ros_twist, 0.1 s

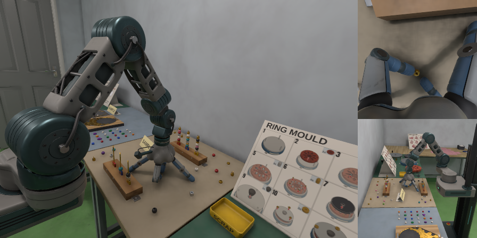R 434 -82 -9, 0 0 -100, 76 65 1, 23, tips 0 -21 128, 128 0 134, 0 21 127, -127 0 135. Base. Camera 80 -560 442, 64 71 -31, 76 -65 7

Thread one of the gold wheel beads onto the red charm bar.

twist: {linear: {x: 0.000, y: 0.000, z: 0.000}, angular: {x: 0.00, y: 0.00, z: 0.00}}
gripper: {position: 0.014}
thumb: {thumb_x: 0.000, thumb_y: 0.026, thumb_z: -0.001}
index: {index_x: 0.000, index_y: 0.000, index_z: 0.000}
middle: {middle_x: 0.000, middle_y: -0.026, middle_z: -0.001}
ring: {ring_x: 0.000, ring_y: 0.000, ring_z: 0.000}
cmd_vel: {linear: {x: 0.000, y: 0.000}, angular: {z: 0.00}}
